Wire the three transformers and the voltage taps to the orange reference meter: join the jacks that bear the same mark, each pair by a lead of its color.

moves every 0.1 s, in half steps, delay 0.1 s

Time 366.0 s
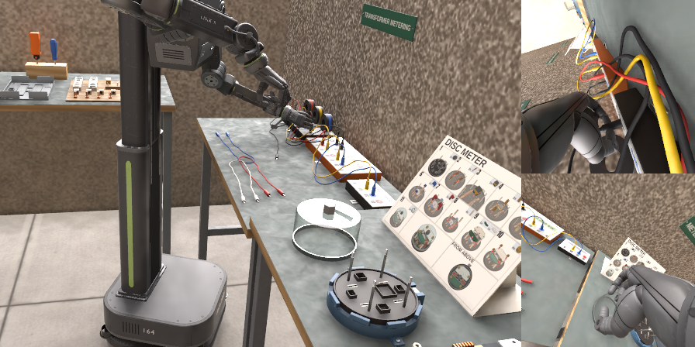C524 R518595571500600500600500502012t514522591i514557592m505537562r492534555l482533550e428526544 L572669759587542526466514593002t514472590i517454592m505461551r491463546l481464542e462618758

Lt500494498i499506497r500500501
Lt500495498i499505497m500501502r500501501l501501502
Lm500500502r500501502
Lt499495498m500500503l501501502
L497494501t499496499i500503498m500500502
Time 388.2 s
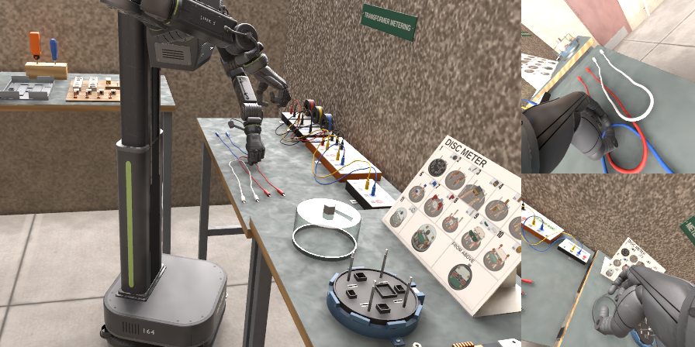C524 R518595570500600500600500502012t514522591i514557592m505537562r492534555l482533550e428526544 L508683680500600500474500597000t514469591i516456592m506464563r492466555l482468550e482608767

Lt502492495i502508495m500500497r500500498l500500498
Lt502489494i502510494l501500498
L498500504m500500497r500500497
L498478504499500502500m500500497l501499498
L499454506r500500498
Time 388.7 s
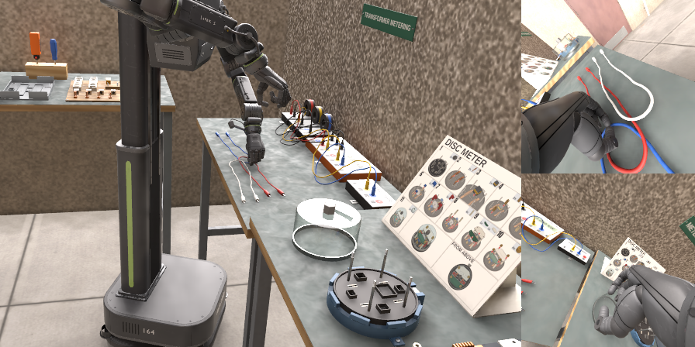C524 R518595570500600500600500502012t514522591i514557592m505537562r492534555l482533550e428527544 L508684680500600500474500597000t515469590i516456591m506464560r492466553l483468548e482608767

L502424510497500507500m500500497r500500498l500500498
L505408513497500512500r500500498l500500498
L510396518496500518500m500500497r500500498
L510392522495500522500r500500498l500500498
L513386526492500527500m500500498r500499498l500499498
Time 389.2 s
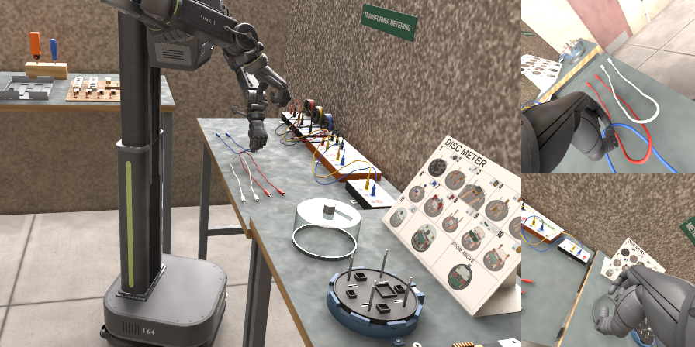C524 R518595570500600500600500502012t514522591i514557592m505537562r492534555l482533550e428526544 L508669682494600499474500597000t515469590i516457591m506463555r492466550l482467545e485601773

L514382528491500529500m500499498
L515378529490500531500
L515376531491500533500r499499499l500499499
L515372529492500532500
L513372526491500529500
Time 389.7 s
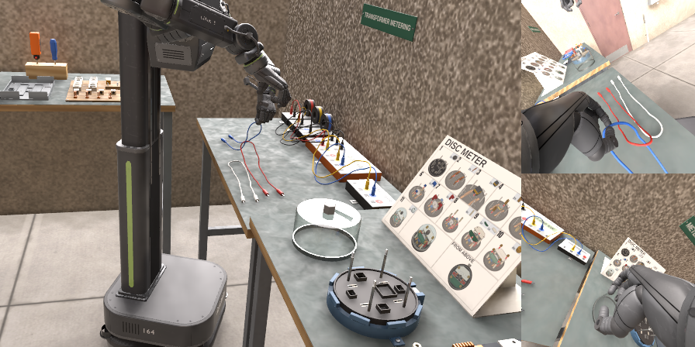C524 R518595571500600500600500502012t514522591i514557592m505537562r492534555l482533550e428526544 L511643688474596493474500596000t515469590i516457591m506463553r492465548l482466543e491586781

L510370522493500525500r500499499
L509370519493502521500
L507370519494502517500
L504370515495500515500
L504368511497500512500
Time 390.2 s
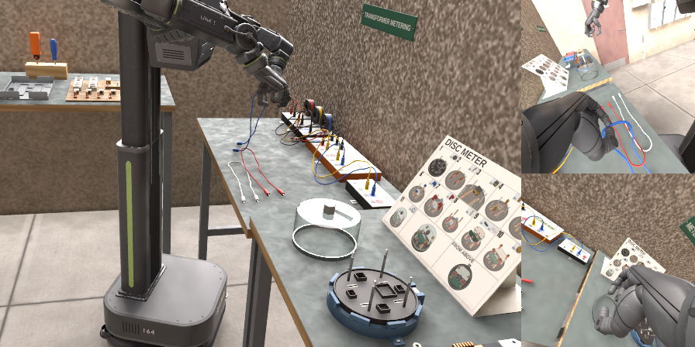C524 R518595571500600500600500502012t514522591i514557592m505537562r492534555l482533550e428526544 L513616692458590489474500597000t515469590i516457591m506462553r491464547l482465542e492573786

L503368508498500510500
L500370504
L499374502
L497392501
L497414501
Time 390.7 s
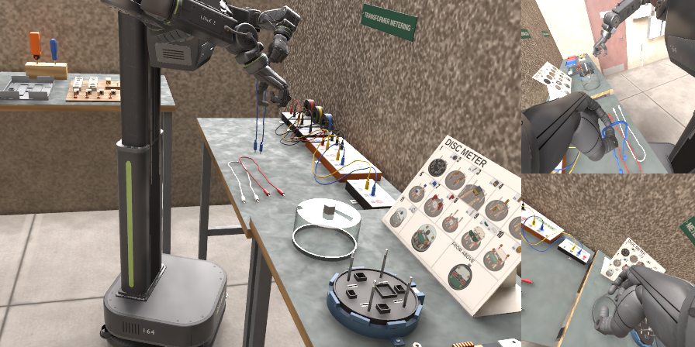C524 R518595571500600500600500502012t514522591i514557592m505537562r492534555l482533550e428526544 L514588694453587487474500597000t515469590i516457591m506462553r492464547l482465542e495566786

L497448501
L499474502
hold
hold
hold
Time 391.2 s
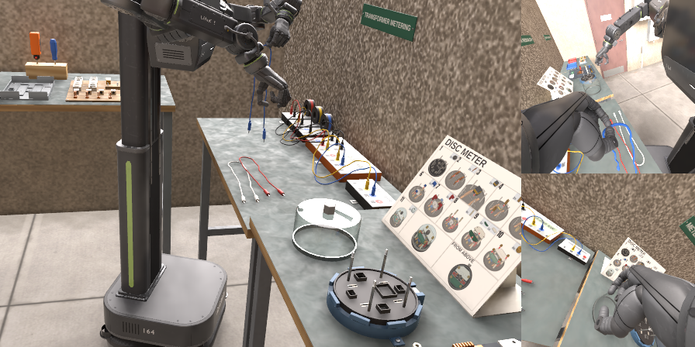C524 R518595571500600500600500502012t514522591i514557592m505537562r492534555l482533550e428526545 L514577694452587487474500597000t515469590i516457591m506462553r491464547l482465542e498564785

hold
hold
hold
hold
hold
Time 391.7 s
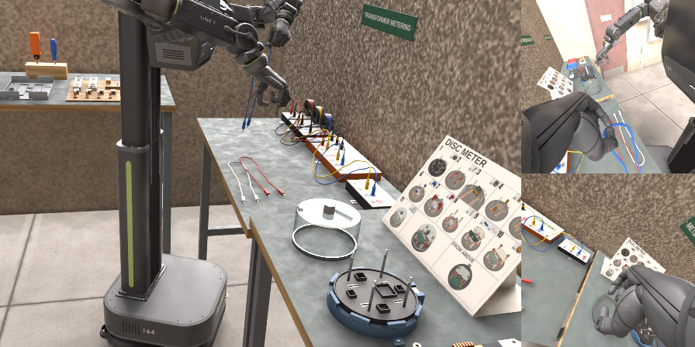C524 R518595571500600500600500502012t514522591i514557592m505537562r492534555l482533550e428526545 L514577694452587487474500597000t515469590i516457591m506462553r492464547l482465542e498564785

hold
hold
hold
hold
hold
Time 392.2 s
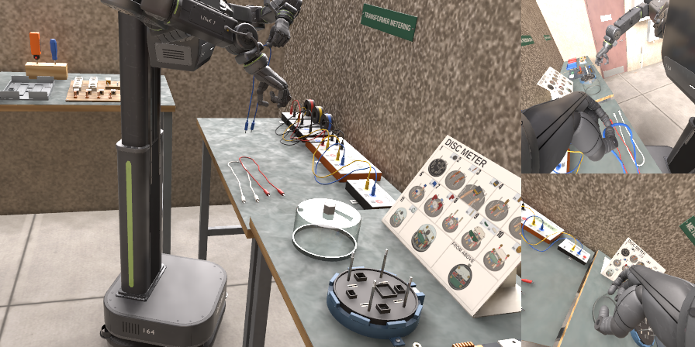C524 R518595571500600500600500502012t514522591i514557592m505537562r492534555l482533550e428526545 L514577694452587487474500597000t515469590i516457591m506462553r491464547l482465542e498564785

hold
hold
hold
hold
hold
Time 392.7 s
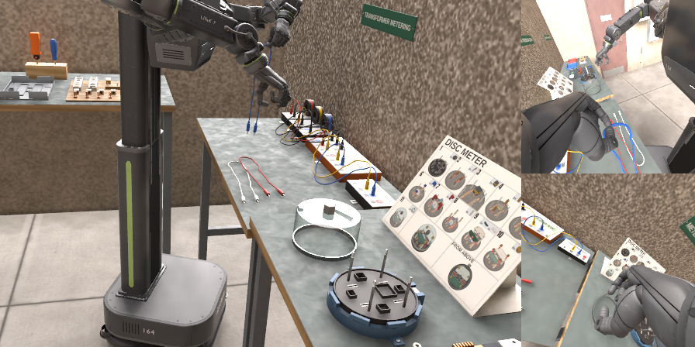C524 R518595571500600500600500502012t514522591i514557592m505537562r492534555l482533550e428526545 L514577694452587487474500597000t515469590i516457591m506462553r492464547l482465542e498564785

hold
hold
hold
hold
hold
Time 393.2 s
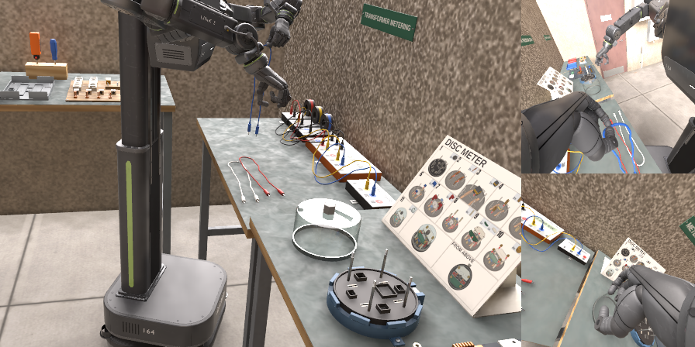C524 R518595571500600500600500502012t514522591i514557592m505537562r492534555l482533550e428526545 L514577694452587487474500597000t515469590i516457591m506462553r491464547l482465542e498564785

hold
hold
hold
hold
hold
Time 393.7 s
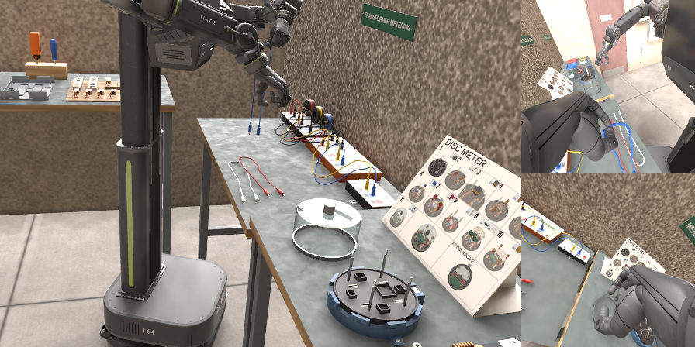C524 R518595571500600500600500502012t514522591i514557592m505537562r492534555l482533550e428526545 L514577694452587487474500597000t515469590i516457591m506462553r492464547l482465542e498564785

hold
hold
hold
hold
hold
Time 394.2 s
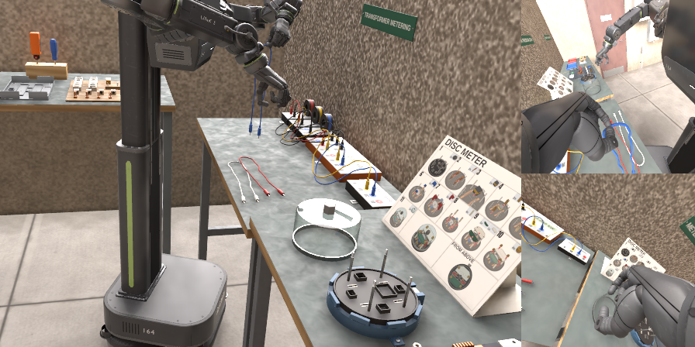C524 R518595571500600500600500502012t514522591i514557592m505537562r492534555l482533550e428526545 L514577694452587487474500597000t515469590i516457591m506462553r491464547l482465542e498564785

hold
hold
hold
hold
hold
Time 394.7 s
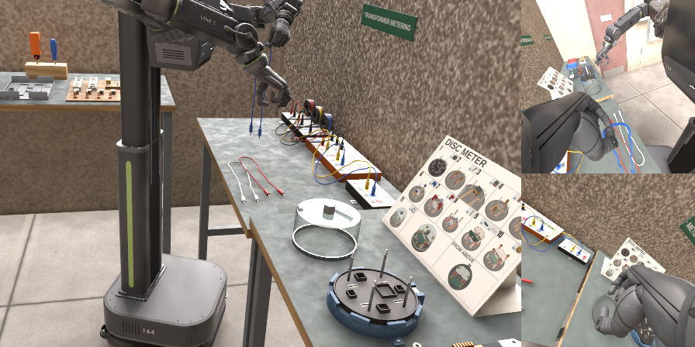C524 R518595571500600500600500502012t514522591i514557592m505537562r492534555l482533550e428526545 L514577694452587487474500597000t515469590i516457591m506462553r491464547l482465542e498564785

hold
hold
hold
hold
hold
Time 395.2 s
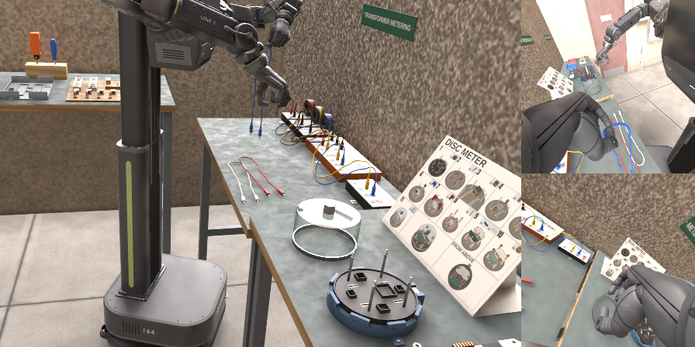C524 R518595571500600500600500502012t514522591i514557592m505537562r492534555l482533550e428526545 L514577694452587487474500597000t515469590i516457591m506462553r491464547l482465542e498564785

hold
hold
L519508487e523504484
L541518473e538510474
L568538461e554518459
L578558459e551528455
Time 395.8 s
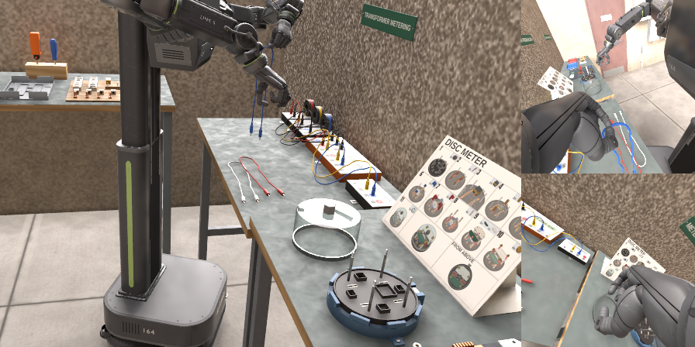C524 R518595571500600500600500502012t514522591i514557592m505537562r492534555l482533550e428526545 L517578692452587487474500597000t515469590i516457591m506462553r492464547l482465542e501565783

L567582478e527534470
L542598504e496534494
L513602534500500496500e467522520
L491600558501500492500
L480592572503500488500
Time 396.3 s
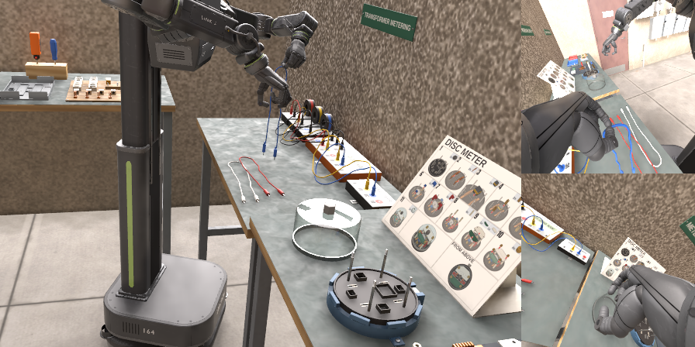C524 R518595570500600500600500502012t514522591i514557592m505537562r492534555l482533550e428526545 L529595689452587487474500597000t515469590i516457591m506462553r491464547l482465542e505571778

L475588583505498485500
L472584591505500478500
L471582597506500477500
L469580602508500473500
L467580606508500473500
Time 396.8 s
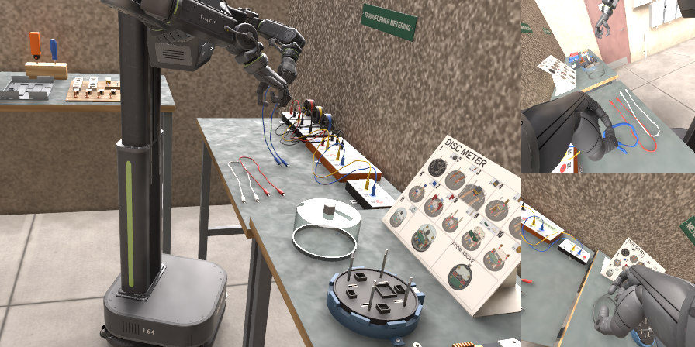C524 R518595571500600500600500502012t514522591i514557592m505537562r492534555l482533550e428526545 L525614706463592489474501597000t515469590i516457591m506462553r491464547l482465542e489566789

L467580606510500474500
L468582604509500476500
L471588603508500477500
L471592601507500479500
L472594599506502483500
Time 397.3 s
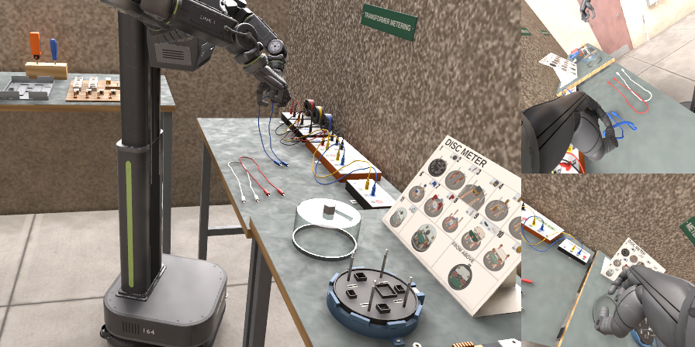C524 R518595571500600500600500502012t514522591i514557592m505537562r492534555l482533550e428527545 L519633729481598494474500596000t515469590i516457591m506462553r492464547l482465542e475553795

L471596597505502485500
L472600595505500485500
L472602591506500487500
L475602590506500487500
L474602585505502489500
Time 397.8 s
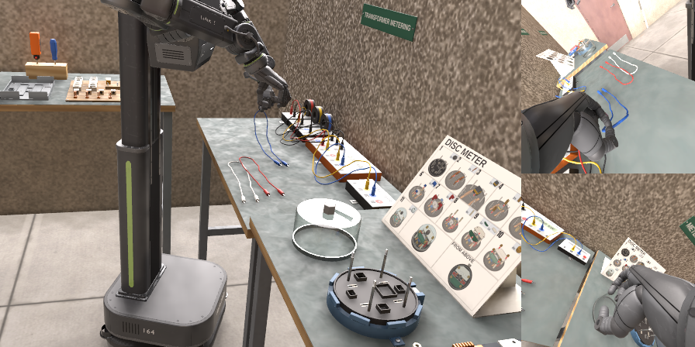C524 R518595571500600500600500502012t514522591i514557592m505537562r492534555l482533550e428527544 L514654750492600497473501596000t515469590i516457591m506462553r491464547l482465542e473553795

L477596580504502491500
L479586570503502493500
L483578562503500493500
L484568554
L485554544502500495500
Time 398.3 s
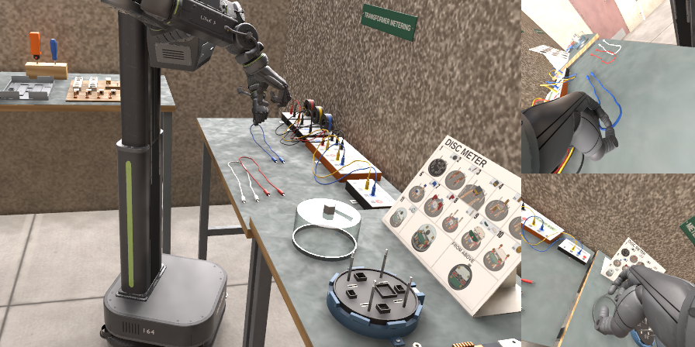C524 R518595571500600500600500502012t514522591i514557592m505537562r492534555l482533550e428527544 L510675766498600499474501597000t515469590i516457591m506462553r491464547l482465542e476565794

L490532526
hold
hold
hold
hold
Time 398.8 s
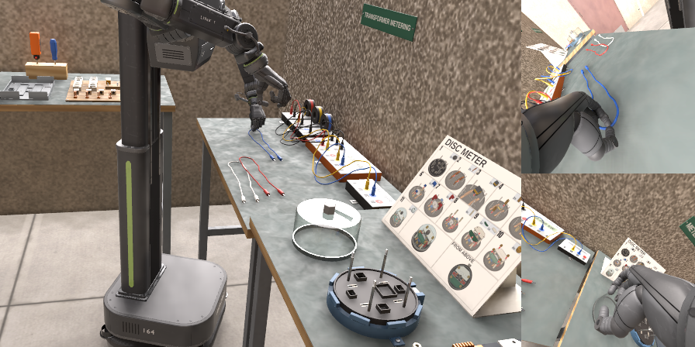C524 R518595571500600500600500502012t514522591i514557592m505537562r492534555l482533550e428527544 L509682772500600500474500597000t515469590i516457591m506462553r491464547l482465542e474572793

hold
hold
L496498498
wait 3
Li502509495
Lt501495502i500503503m500500502r500500501l500500501
Lt500516514i497481515m500500505r500503503l500501502
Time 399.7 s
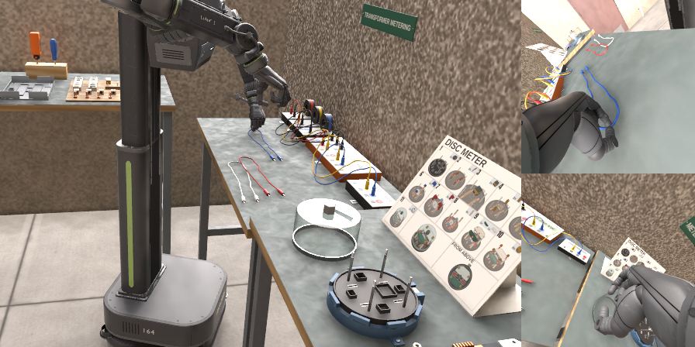C524 R518595571500600500600500502012t514522591i514557592m505537562r492534555l482533550e428527544 L508682772500600500474500597000t515469590i516457591m506462553r491464547l482465542e474571793

Lt501534514i496463514m500501508r500502505l500501504
Lt499536509i497460507m500501504r500501507l501502506
Lt498538500i499458500m500500502
L500516500t498528493i501462491m499500503
Lt498509497i502473489
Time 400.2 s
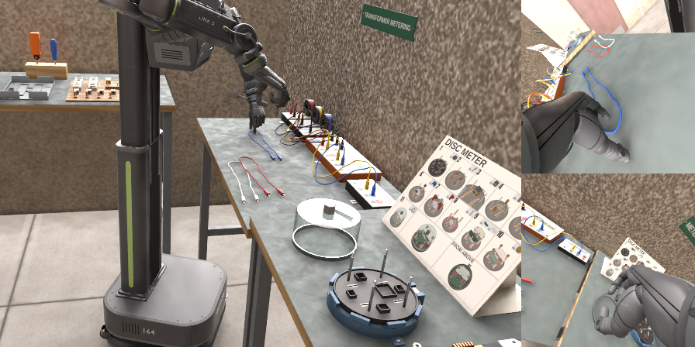C524 R517595570501600500600499502012t514522591i514557592m505537562r492534555l482533550e428527544 L508680772501600500474500597047t514503605i512424607m506463559r492466554l482467548e474570793

Lt499502499r500500501l500500501
Li500499499m500500501
Lt498497501i499508504
Lt498496501i499510504
Lt498495502i499507503
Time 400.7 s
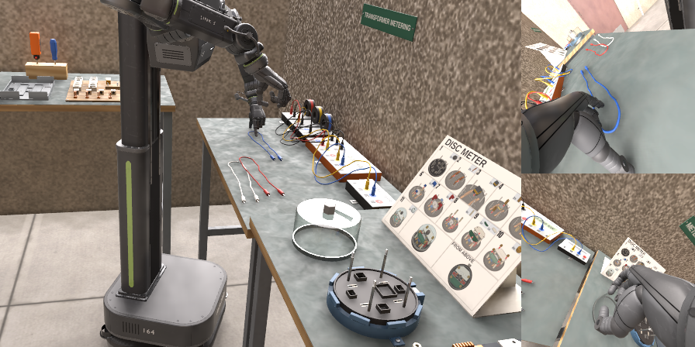C524 R518595570500600500600500502012t514522591i514557592m505537562r492534555l482533550e428527544 L508681772500600501474500597067t513514602i513405601m505464562r492466556l482467550e474571793

L500498500t499494502i500506503
L500490500t499493502i500506502
L500482500t499492502i500506502
L498472499
L498462499t500501500i500499500
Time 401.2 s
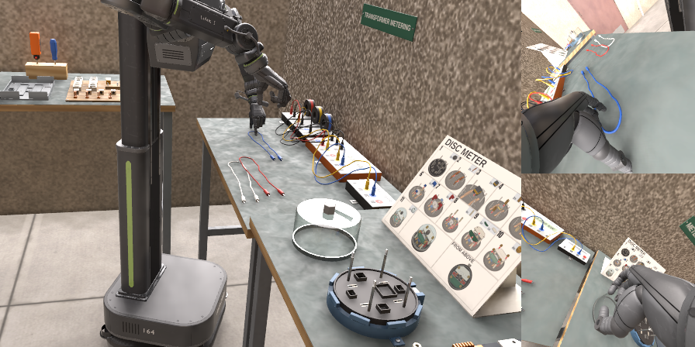C524 R518595571500600500600500502012t514522591i514557592m505537562r492534555l482533550e428527544 L509680772500600500474500597056t512507604i513413604m505464562r492466556l482467550e474570793

L496456500t501504499
L497458503
L497462501i500499500e492468507
L500472485496502500500e481488507
L499476478e451510506
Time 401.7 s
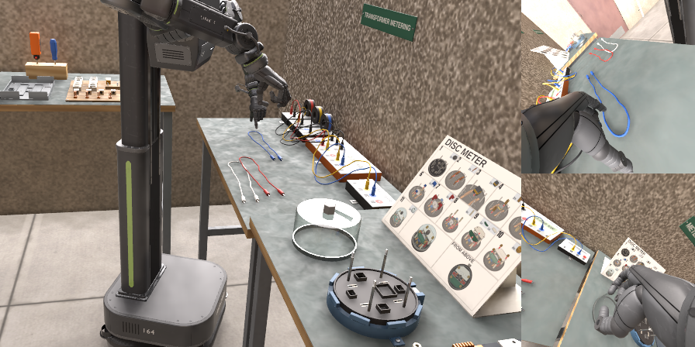C524 R518595571500600500600500502012t514522591i514557592m505537562r492534555l482533550e428526544 L509671772500600500474500597059t513509603i513412604m505464562r492466556l482467550e473562795

L499468493498500499500e410526505
L499448513e373538499
L498432523505496498500e370538491
L496428518e390534485
L498434510e420528483
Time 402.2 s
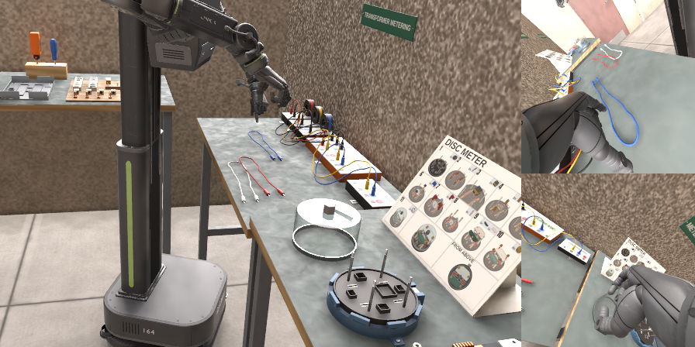C524 R518595571500600500600500502012t514522591i514557592m505537562r492534555l482533550e428526545 L509663770500600499475501597059t513509603i513413604m505464562r492466556l482467550e455566795

L501454503e450516488
L503476499e477508494
Le495504498
hold
hold
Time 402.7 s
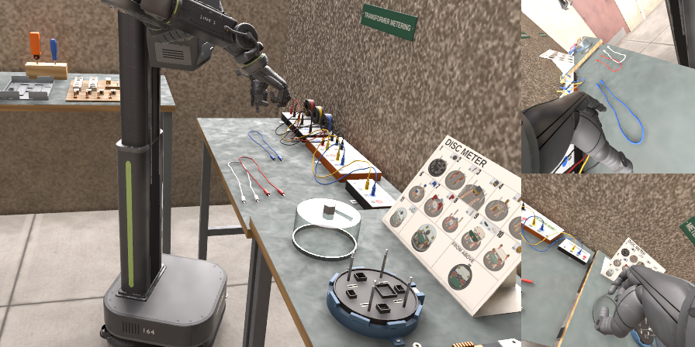C524 R518595571500600500600500502012t514522591i514557592m505537562r492534555l482533550e428526544 L508654772500600500474500597059t513509603i513413604m505464562r492466556l482467550e444570793

hold
hold
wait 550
L503498488498492504500t500492500i500506501e496506498
L510500474498482505500t500488496i500511495e492518494
L515502456496470509500t500485489i500512491e488532488
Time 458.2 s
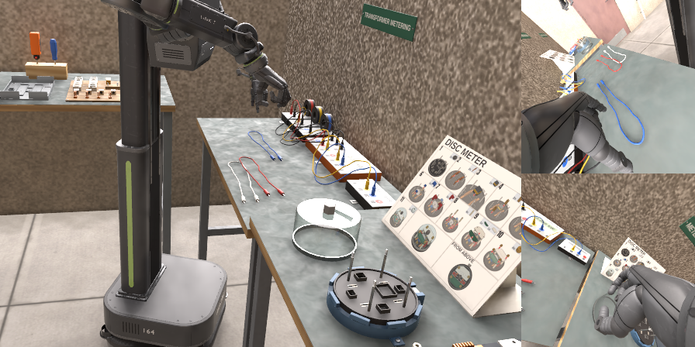C524 R518595571500600500600500502012t514522591i514557592m505537562r492534555l482533550e428526544 L509654771500600500473500596056t513508604i513414605m505464562r492466556l482467550e444570793

L521504444495462511500t500488487i500508488e486544483
L524506438494458513500t500489490i500508489e486552478
L525508435492456514500t501489495i501510494e488556477
L525510435490454513500t501490499i501511497e493544481
L525512435490454513500t501491500i501510500e503532488
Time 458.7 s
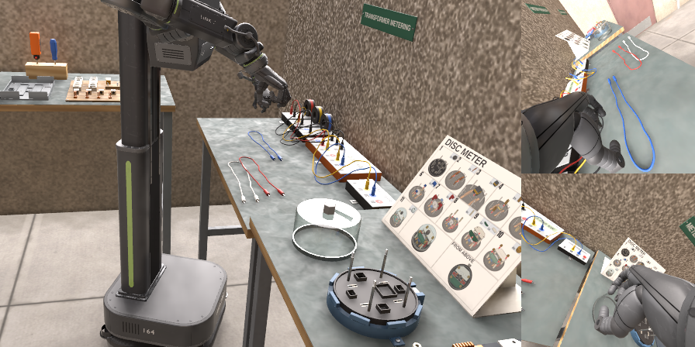C524 R518595571500600500600500502012t514522591i514557592m505537562r492534555l482533550e428526544 L513655760492600495449500586026t513487591i513433592m505464562r492466556l482467550e441579789

L525512436489454510500i501505500e510520493
L525514436489454510500t500498500i500501500e512522492
L525514436487454509500t499503500i500503499m500500499r500500499e511526490
L525516436487454509500i500502500m501500500r500501500
L523516436486454507500t500499500i500501500m501500500r500501500
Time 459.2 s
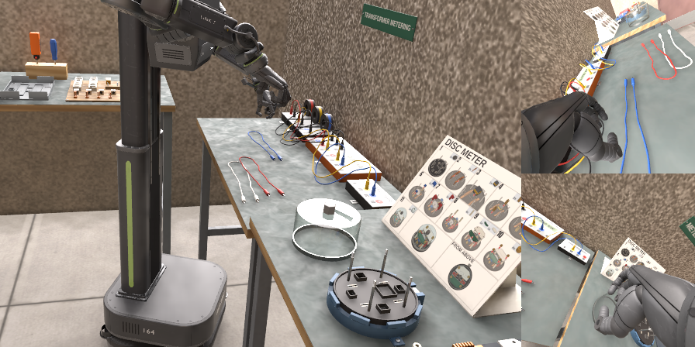C524 R518595571500600500600500502012t514522591i514557592m505537562r492534555l482533550e428526544 L518658746486598484423500563014t514479591i514442591m505464562r492466555l482467550e443585787

L523516436486454507500t501496499i501503499m500500499r500500499l500500499
L523514436484454506500t501499500i500501500m499500500r500499500l500499500e488560459
L522514437485456504500t500499500i500502500l501500500
L522516437485456504500t500495499i500505499m500500499r500500499l500500499
L522516437485454504500t500499500i500499500m500500501r500500501l500501500
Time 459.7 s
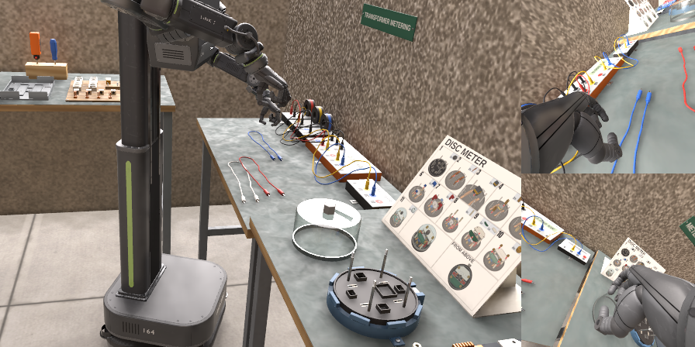C524 R518595571500600500600500502012t514522591i514557592m505537562r492534555l482533550e428526544 L524662731489595469406500534012t514479590i515445591m505464562r492466555l482467550e442596780

L522516437484454501500
L522516437484454501500r500500501l500500501
L522518437485454500500
L521518435485454500500
L520520437486454498500
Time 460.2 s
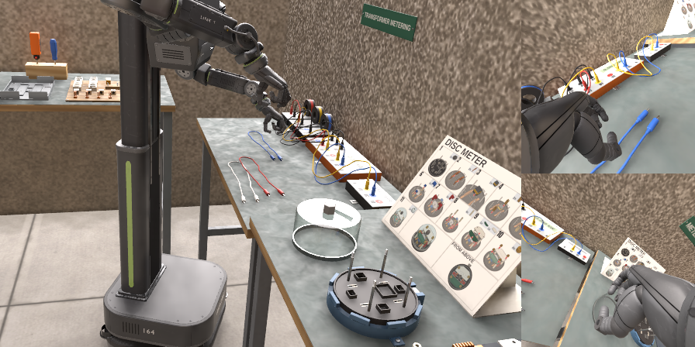C524 R518595571500600500600500502012t514522591i514557592m505537562r492534555l482533550e428526544 L529665717500590456400500501011t514478590i515444591m505464563r492466556l482467550e436614759

L519524438486458498500e482538384
L515534452488466497500e494524421
L511542466493476497500e502512457
L503534484496486498500
hold
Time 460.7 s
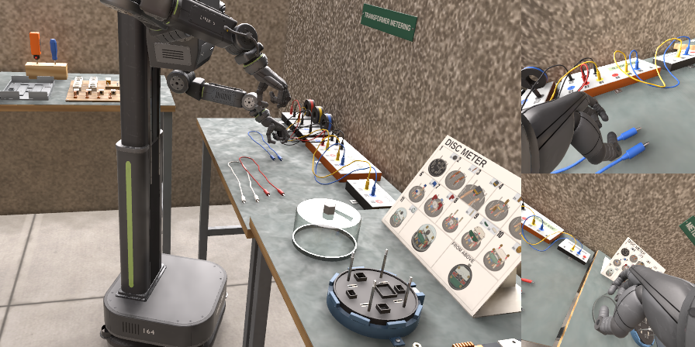C524 R518595570500600500600500502012t514522591i514557592m505537562r492534555l482533550e428526544 L534672705514585450404500472011t514478590i515444591m505464563r492466556l482467550e433622737

L500504500
hold
L499500502
L497500501500502500500
L497502497504506502500t500497499i500503499m500500499r500500499l500500499e508500517
L496504489510514502500t500499500i500501500m500499500l501500500e516500523
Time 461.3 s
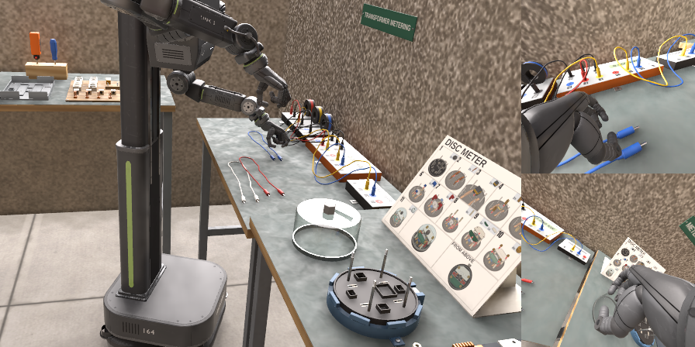C524 R518595570500600500600500502012t514522591i514557592m505537562r492534555l482533550e428526544 L534674704516585450405500470011t514478590i515444591m505464563r492466556l482467550e433622736

L496508480518522504500t500496499i500503499m500500499
L494512475524530504500t500500501i500500501m500500501
L492514470527534504500t500498499i500503499m500500499
L492514470529536504500t500501501i500499501m500500501
L491514467530536503500
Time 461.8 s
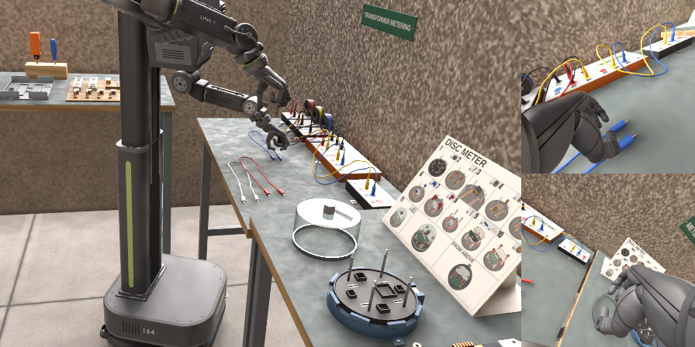C524 R518595570500600500600500502012t514522591i514557592m505537562r492534555l482533550e428526544 L533676700507591460401501486008t514475590i515446591m505464562r492466555l483467550e437623740

L491512467528536502500m500500501
L490514469527534499500t500501500
L491518472525532498500
L491526476521526498500
L494530484514520498500
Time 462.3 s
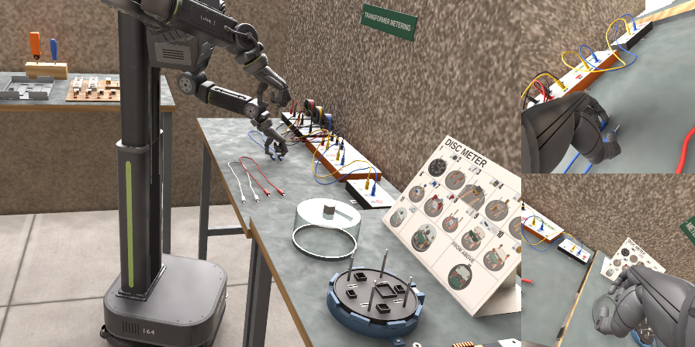C524 R518595570500600500600500502012t514522591i514557592m505537562r492534555l482533550e428526544 L531680693498598480401500512009t514476591i515445592m505464563r492466555l483467550e443624741

L495524491
L498512499503504499500
hold
hold
hold
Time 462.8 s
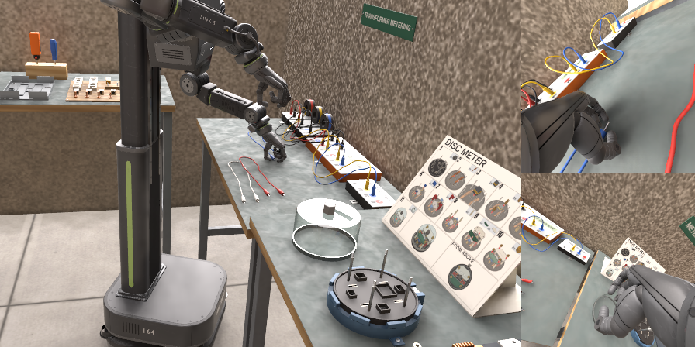C524 R518595570500600500600500502012t514522591i514557592m505537562r492534555l482533550e428526544 L530684691498599486402501521009t514476590i515445591m505464563r492466555l483467550e446625741

Lt500498500i500503500
Lt500495500i500505500
hold
Li500504501
Li500504501
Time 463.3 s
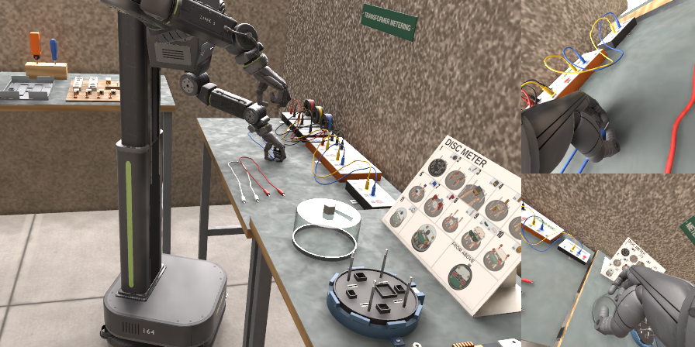C524 R518595570500600500600500502012t514522591i514557592m505537562r492534555l482533550e428526544 L530684691498599487402500521004t514472590i515448591m505464563r492466555l483467550e446625741

Li500504501
L497502501t500498500i500505500
Lt500497500i500505500
Lt500497500i500505500
Lt500501500i500500501
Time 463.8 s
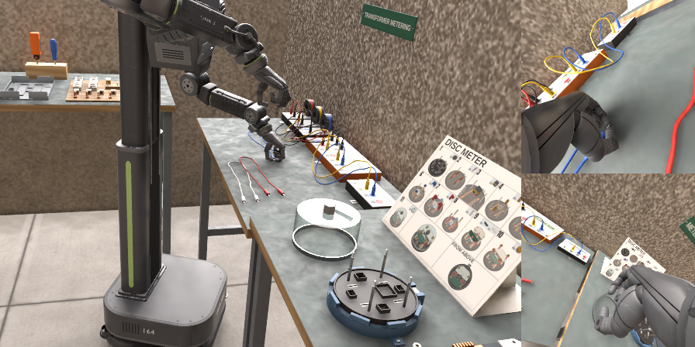C524 R518595570500600500600500502012t514522591i514557592m505537562r492534555l482533550e428526544 L530684691498599486402500521000t514470590i516454592m505464563r492466555l483467550e446625741

Lt501499499i501502499m500500499
Lt501496498i501504497m500500497r500500498l500500498
Lt501493497i501506496
L495496498500494500500m500500497r500500497
L493492492500486500500t501494498i501506498m500500497l501500498
